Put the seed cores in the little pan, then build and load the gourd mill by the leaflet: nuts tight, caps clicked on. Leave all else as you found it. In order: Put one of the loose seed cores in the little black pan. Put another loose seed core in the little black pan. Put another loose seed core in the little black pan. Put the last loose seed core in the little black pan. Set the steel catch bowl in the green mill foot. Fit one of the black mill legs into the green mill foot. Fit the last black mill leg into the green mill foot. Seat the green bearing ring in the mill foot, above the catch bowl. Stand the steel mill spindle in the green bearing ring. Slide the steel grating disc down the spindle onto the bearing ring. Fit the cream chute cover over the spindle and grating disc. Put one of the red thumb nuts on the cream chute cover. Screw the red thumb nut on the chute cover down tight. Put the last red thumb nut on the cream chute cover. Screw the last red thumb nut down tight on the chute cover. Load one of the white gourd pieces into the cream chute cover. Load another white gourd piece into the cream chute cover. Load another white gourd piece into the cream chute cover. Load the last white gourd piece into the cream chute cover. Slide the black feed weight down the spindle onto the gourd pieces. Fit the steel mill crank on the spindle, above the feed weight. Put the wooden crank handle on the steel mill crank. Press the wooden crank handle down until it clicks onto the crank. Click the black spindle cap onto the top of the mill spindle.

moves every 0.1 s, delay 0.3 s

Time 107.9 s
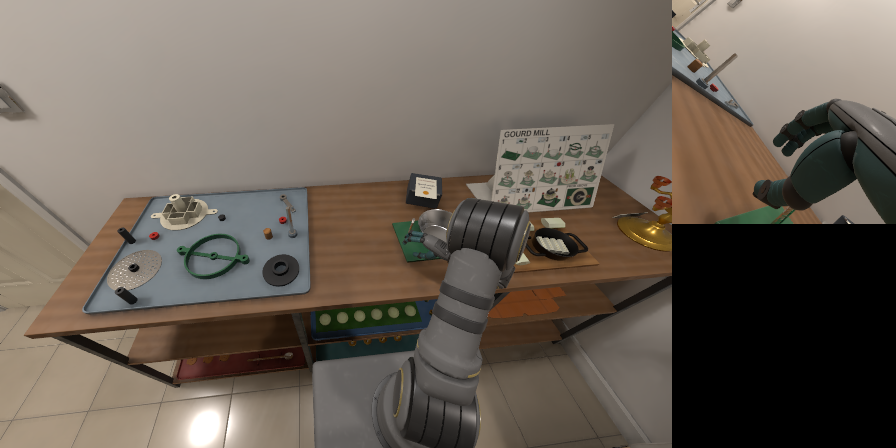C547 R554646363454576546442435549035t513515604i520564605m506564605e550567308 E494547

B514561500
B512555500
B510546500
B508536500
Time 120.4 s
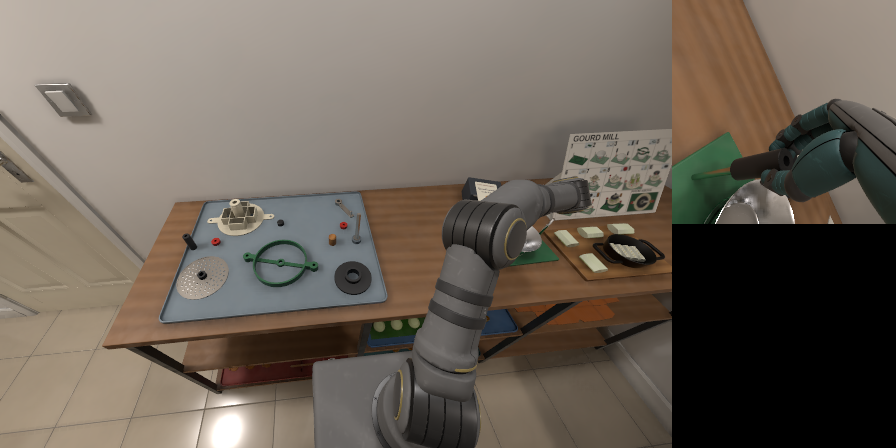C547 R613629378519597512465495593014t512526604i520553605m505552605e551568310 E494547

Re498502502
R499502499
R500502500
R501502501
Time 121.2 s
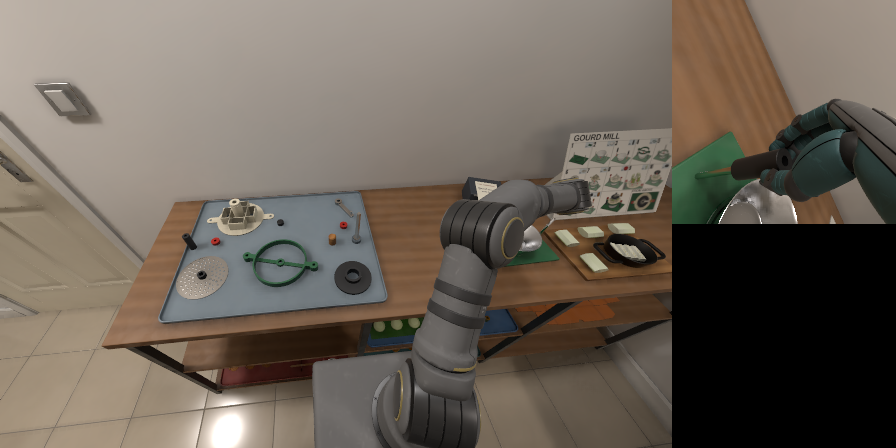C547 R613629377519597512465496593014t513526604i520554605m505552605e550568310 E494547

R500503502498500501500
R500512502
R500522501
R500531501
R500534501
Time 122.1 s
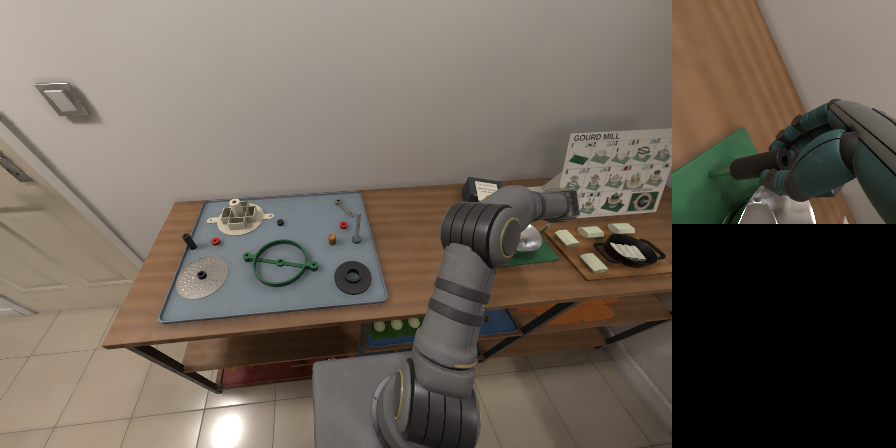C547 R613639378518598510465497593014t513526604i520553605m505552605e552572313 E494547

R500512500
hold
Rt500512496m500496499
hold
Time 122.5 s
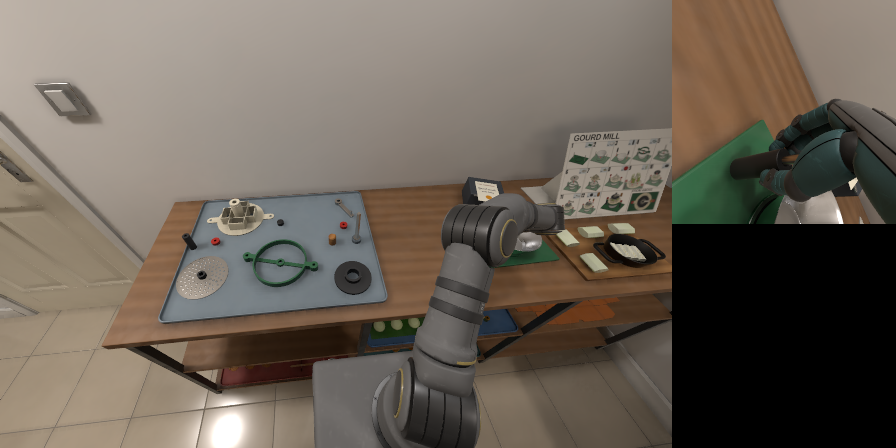C547 R613649378518598510465497593014t513526604i519553605m505552605e553575315 E494547

hold
R500499500t501506498i499496499m500498499
Rt501500500i500499500m500499500
Rt501499500i500501500m500501500
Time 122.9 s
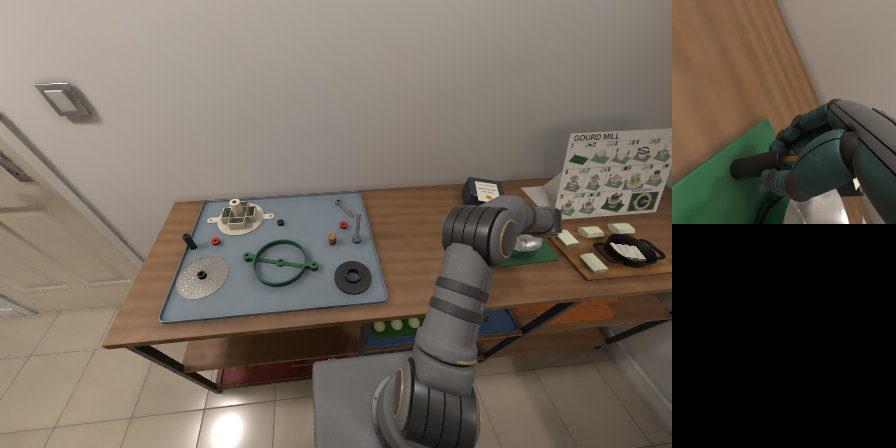C547 R613650378518598510465497593014t512526604i520553605m505552605e554575315 E494547

Rt500499500i500502500m500502500
Rt500498500i500503500m500503500
Rt500497500i500503500m500503500
Rt500494500i500506500m500507500
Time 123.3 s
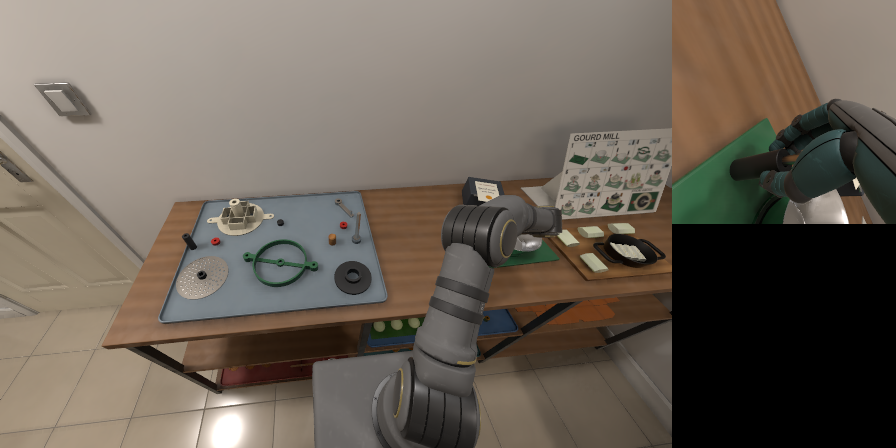C547 R613650378518598510465497593016t512524604i520554605m505553605e554575315 E494547

Rt500494500i500504500
Ri500503500
Rm500502500
R499494500
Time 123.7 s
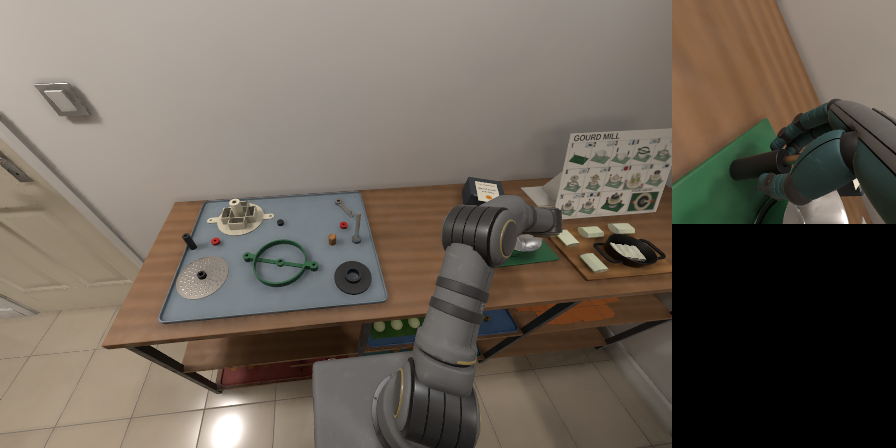C547 R613650378518598510465497593023t512521604i520558605m505557605e554575315 E494547

R497483499e493493498
R492471497t500498500i500503500m500502500e488487494
R486464495499499501500
R477468492499498502500m500502500
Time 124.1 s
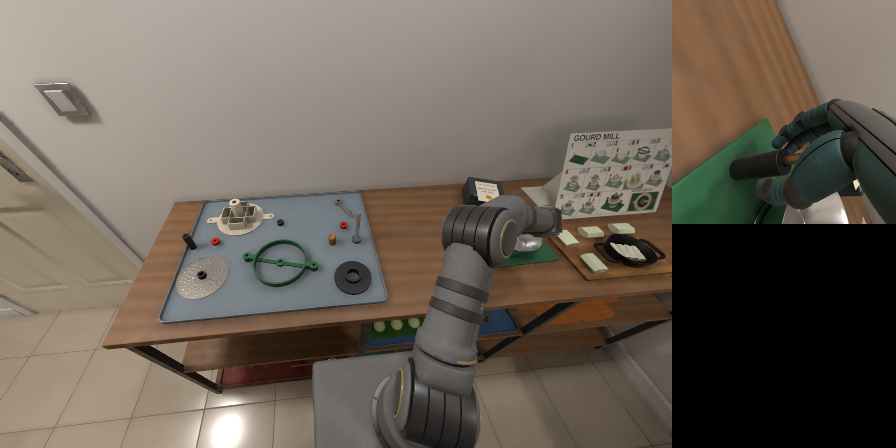C547 R613650378518598510465497594031t512517604i520561605m505561605e553575315 E494547

R464481488498496504500
R456494487497494506500
R456502487496494507500
R467503491497495505500
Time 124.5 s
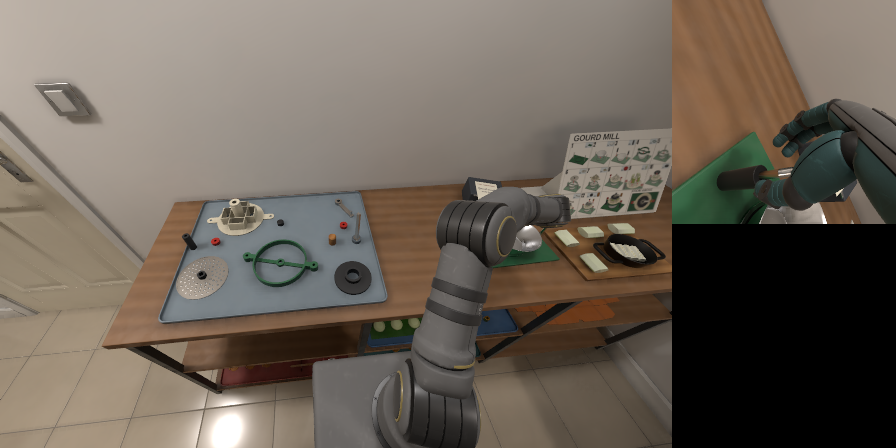C547 R609639376518598510464497593035t512516604i520564605m505563605e549569312 E494547

R481502495
hold
hold
R500500500
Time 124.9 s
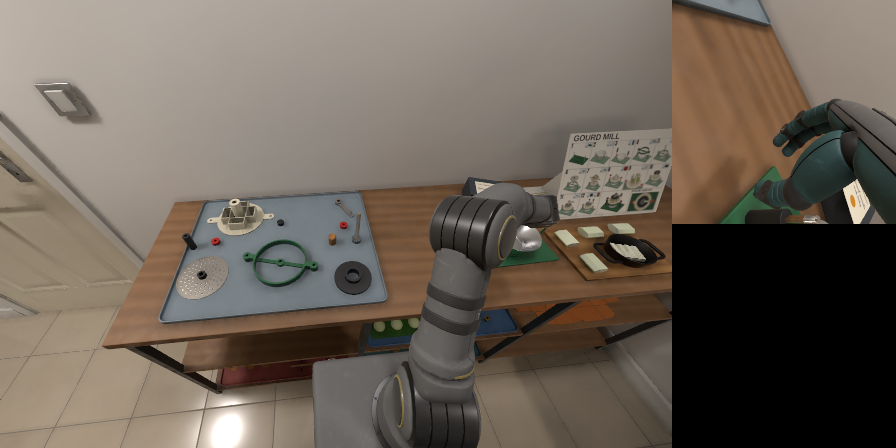C547 R595638372511599508458497591036t512515604i520564605m505564605e543563306 E494547

hold
B500502500
B500508500
B500517500
B500527500
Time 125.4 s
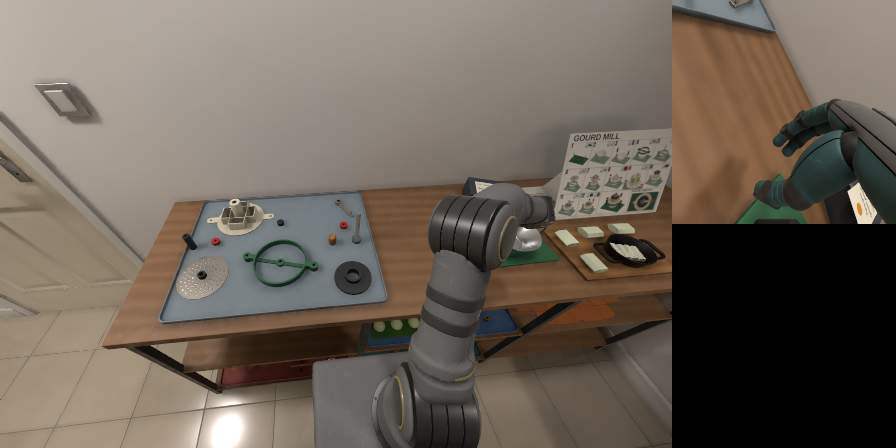C547 R593638371510599507457498590036t512515604i520564605m505564605e542562305 E494547

R498499500500500500500 B500537500
B500545500
B500553500
B500559500
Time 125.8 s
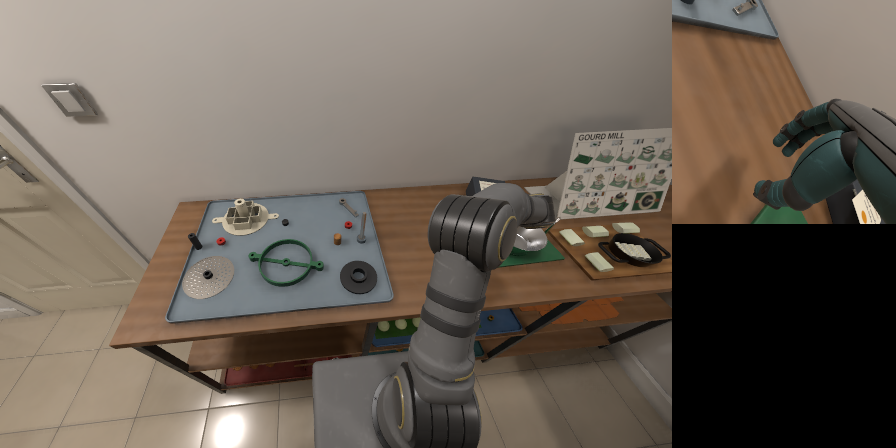C547 R593638371510599507457498590036t512515604i520564605m505564605e542562305 E494547

B500565500
B500568500
B500571500
B500572501
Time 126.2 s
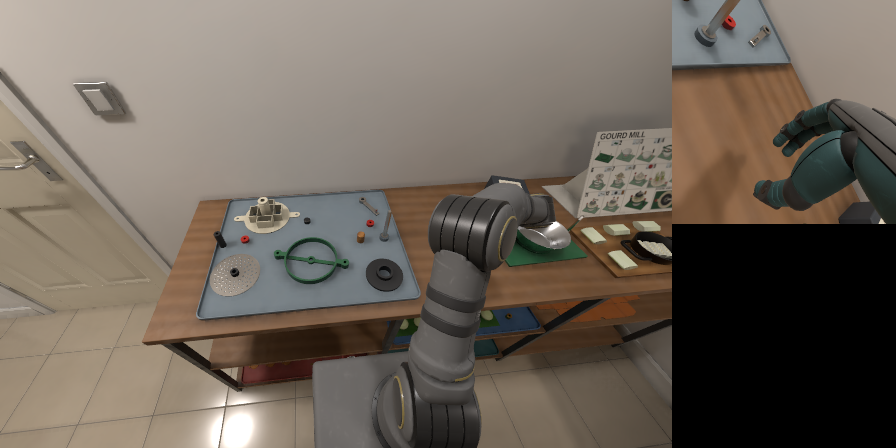C547 R593638371509599507457497590036t512515604i520564605m505564605e542562305 E494547

B500572501
B500570500
B501566500
B501562500
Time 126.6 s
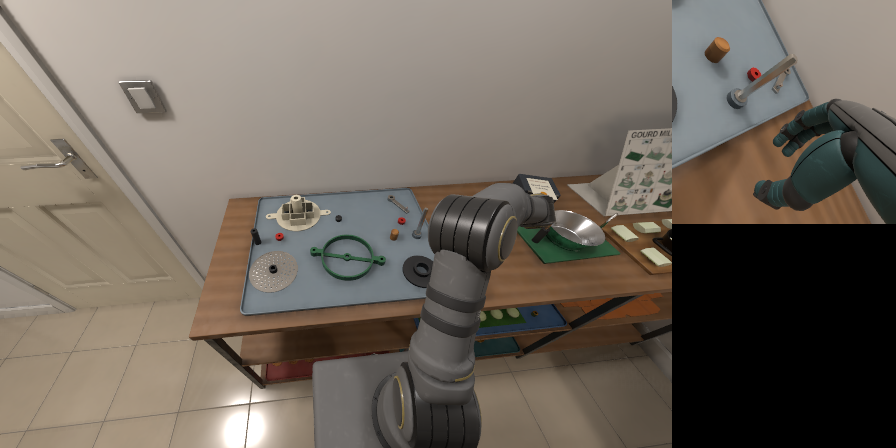C547 R593638371509599507457498590036t512515604i520564605m505564605e542562306 E494547

B500556500
B500549500
B500541500
B500533500
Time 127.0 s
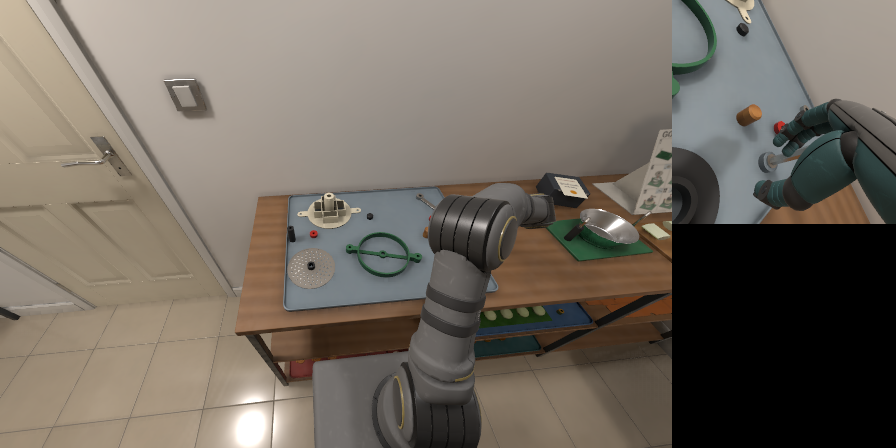C547 R593638371510599507457498590036t512515604i520564605m505564605e543562305 E494547

B500523500
B500513500
hold
hold
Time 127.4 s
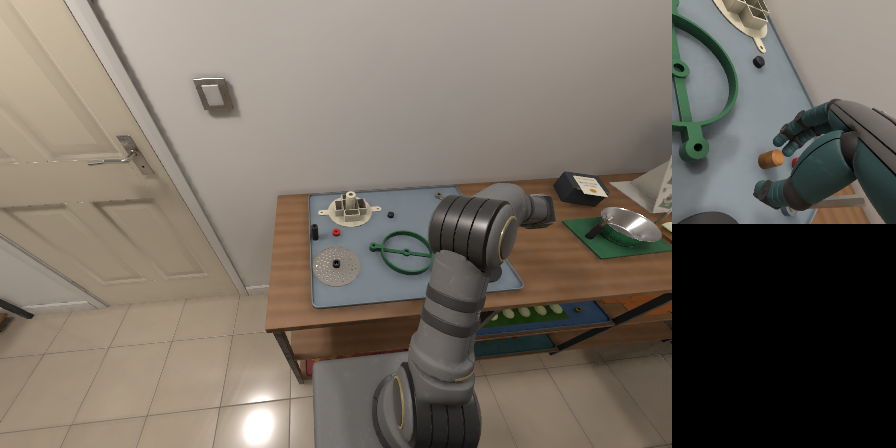C547 R593638371510599507457498590036t512515604i520564605m505564605e543562305 E494547

hold
hold
hold
R486500503499498502500
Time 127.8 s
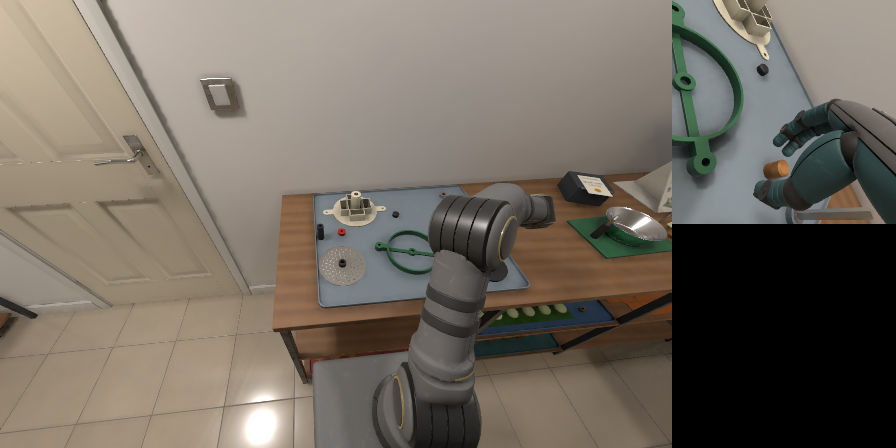C547 R593638371510599507457498590036t512515604i520564605m505564605e542562306 E494547

R470500506498496504500
R452500510496494506500
R443499512495493507500
R437500513495492508500
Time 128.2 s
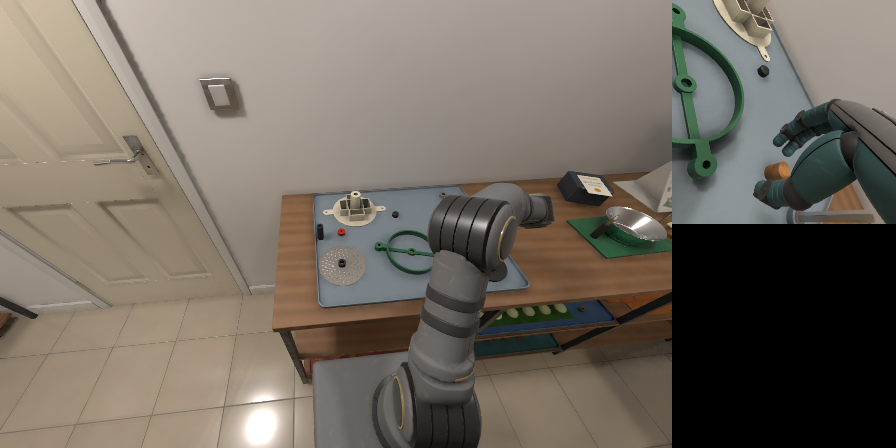C547 R591638372508599507456498590036t512515604i520564605m505564605e542562305 E494547

R436499514495492509500
R435500514494492509500e482500501
R436500514494492508500e482502503
R435500514494492508500e483504504
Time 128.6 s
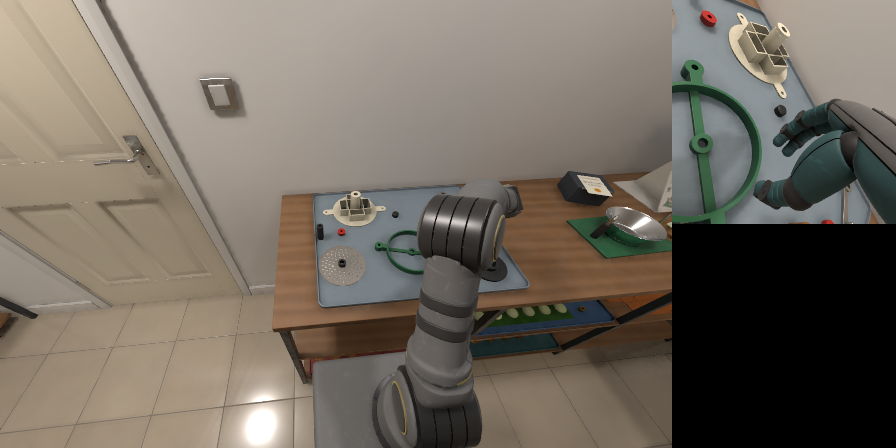C547 R571638376500600502449498586036t512515604i520564605m505564605e537560303 E494547

R435500514494492508500e485505505
R435500513494492508500e485507507
R435500514494492508500
R435502513493492508500
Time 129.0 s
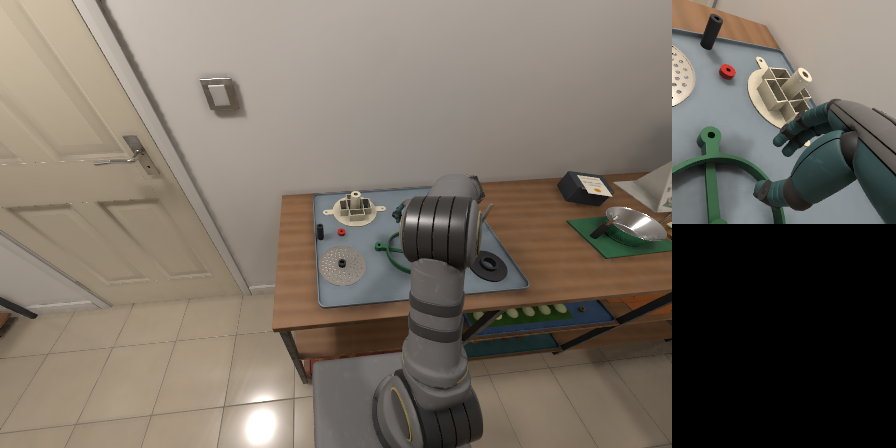C547 R548638380490599494441499581036t512515604i520564605m505564605e531561304 E494547

R435503514493492508500
R435505514493492507500
R436507514493492507500
R436509513493492507500
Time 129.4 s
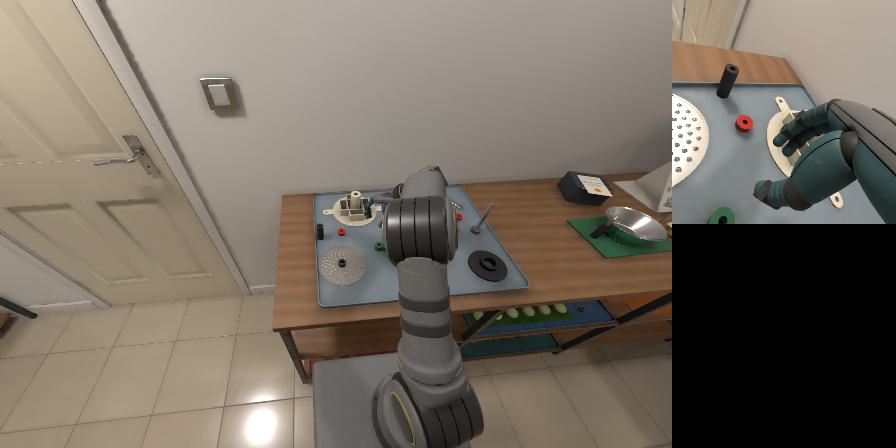C547 R525639384482597485434500575036t512515604i520564605m505564605e526563307 E494547

R438510513493492507500e483527519
R443509512494494506500
R452508510495495505500
R470505506497497504500
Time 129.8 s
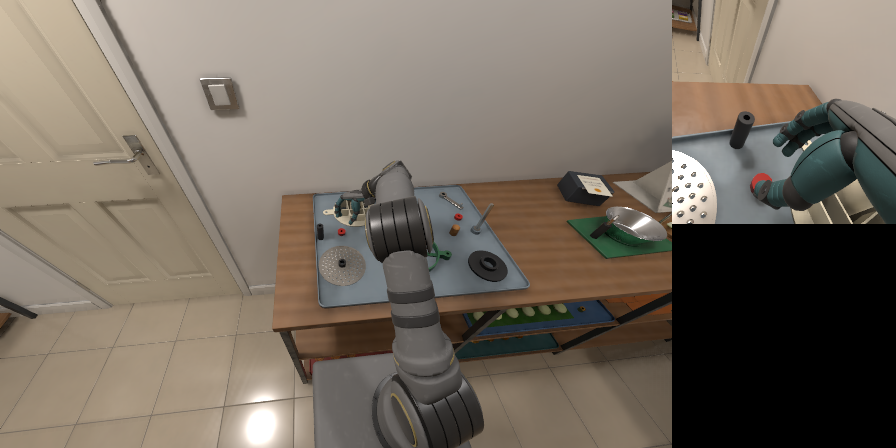C547 R502641389477594474427501568036t512515604i520564605m505564605e521570312 E494547

R486502503
hold
hold
hold
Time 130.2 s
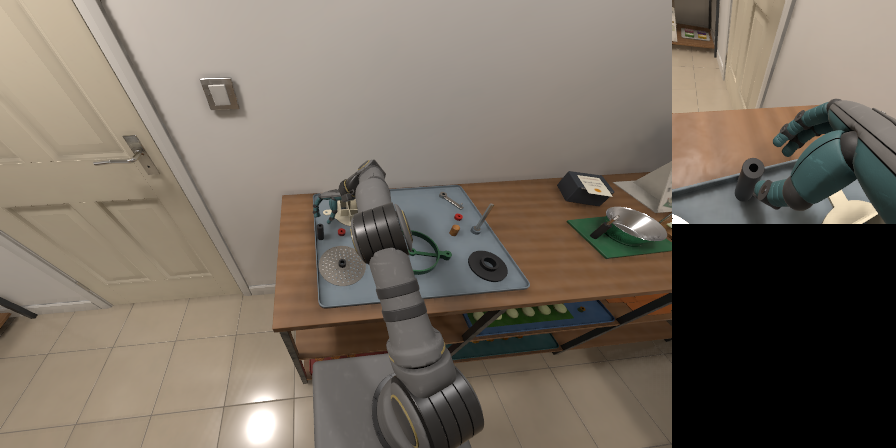C547 R487644391474591467423501563036t512515604i520564605m505564605e517578318 E494547

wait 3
R502500501
hold
hold
R501499500
hold
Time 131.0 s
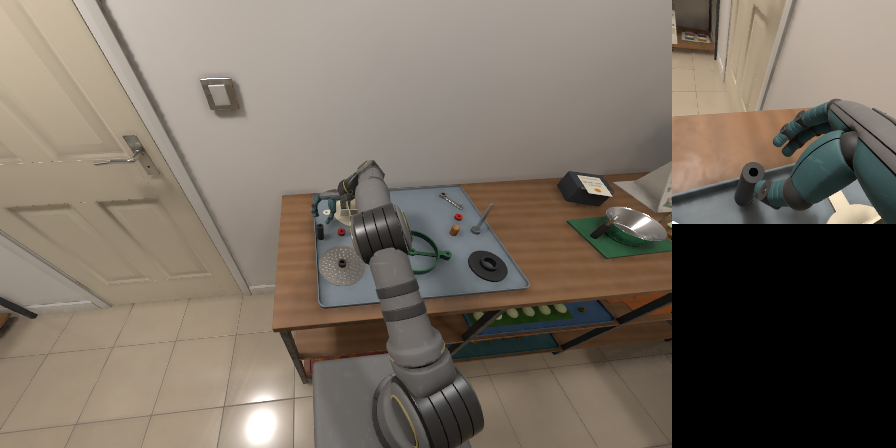C547 R487644392473591467423500563036t512515604i520564605m505564605e517579318 E494547

hold
R499507496
R498515493500499499500
R496520491
R495520492t501503500i500498500m500497500
R496514494t501508500i500492500m500492500
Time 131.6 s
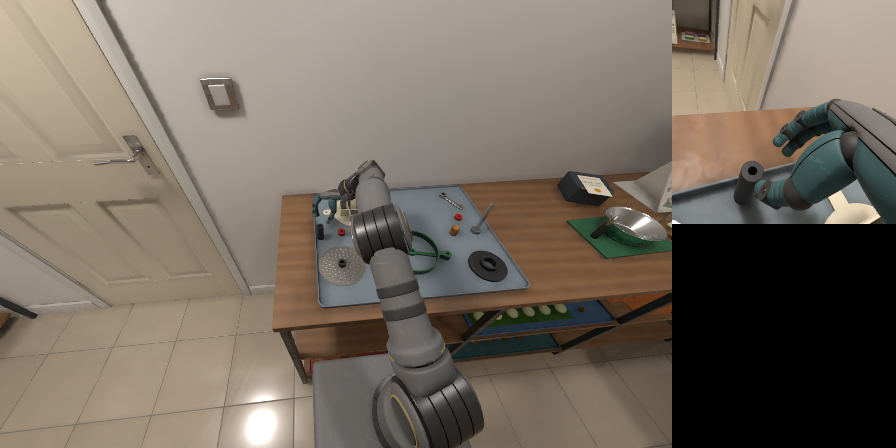C547 R487644392473591467423500564036t512515604i520564605m505564605e517579318 E494547

R498508497t500512500i500489500m500488500
R500503499t500505500i500494500m500495500
Rt500504499i500499500m500498499
Rt501508498i500497499m500497498
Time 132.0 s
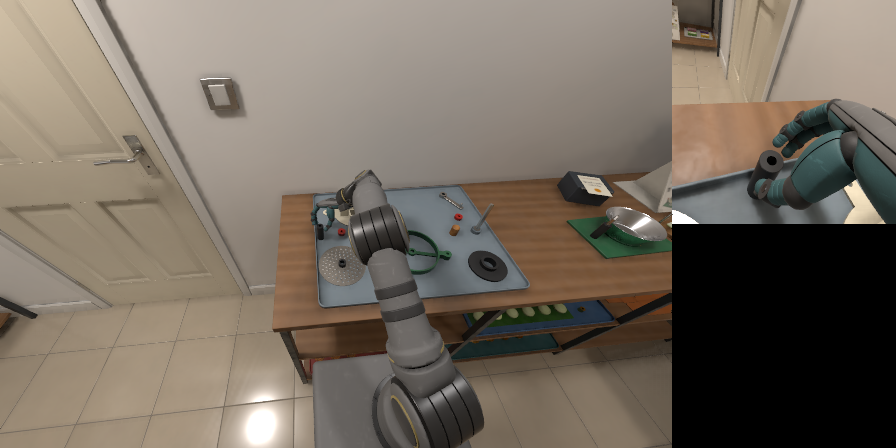C547 R485651389474591467422501563031t513518604i520562605m505561605e516579318 E494547

Rt501513496i499495498m500494497
Rt501511497i499494498m500494498
hold
hold
